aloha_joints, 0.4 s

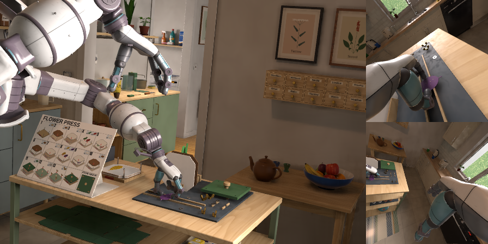R joints 96 105 -40 124 -79 88 -157, 392 -514 532, 1 -1 -100, 100 0 1, 119, tips 21 -14 152, 30 130 154, 6 130 155. L joints 92 37 -102 102 55 -40 34, 681 0 13, 0 0 -100, -70 71 -1, 19, tips 24 -30 133, 26 -85 135, 9 -54 85. Torso joints 532. Base. Camera 68 -1783 687, 34 92 -18, 94 -33 8
[1.608, 0.653, -1.776, 1.781, 0.955, -0.699, 0.597, 0.16, 0.024, -0.030, 0.133, 0.026, -0.085, 0.135, 0.009, -0.054, 0.085, 1.670, 1.835, -0.696, 2.167, -1.375, 1.530, -2.732, 1.00, 0.021, -0.014, 0.152, 0.030, 0.130, 0.154, 0.006, 0.130, 0.155, 0.532, 0.000, 0.000, 0.000]

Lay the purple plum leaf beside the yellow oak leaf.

[1.625, 0.667, -1.767, 1.803, 0.974, -0.716, 0.590, 0.13, 0.025, -0.032, 0.132, 0.026, -0.082, 0.134, 0.009, -0.054, 0.082, 1.671, 1.836, -0.695, 2.168, -1.374, 1.531, -2.732, 1.00, 0.021, -0.014, 0.152, 0.030, 0.130, 0.154, 0.006, 0.130, 0.155, 0.532, 0.000, 0.000, 0.000]
